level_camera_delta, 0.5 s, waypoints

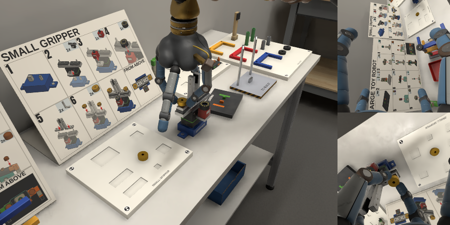R 29 411 637, 0 100 0, -94 0 34, 21, tips 0 -20 178, 141 0 162, 1 20 179, -137 0 165. L -342 201 161, 9 50 86, 96 19 -21, 195, tips 0 110 179, 110 0 179, 0 -110 179, -110 0 179. Camera 1387, -1 58 81, 100 1 0

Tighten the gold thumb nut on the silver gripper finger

R500499500499608499485t500503499i491500507m499496498r502500501 L500500500500500500500
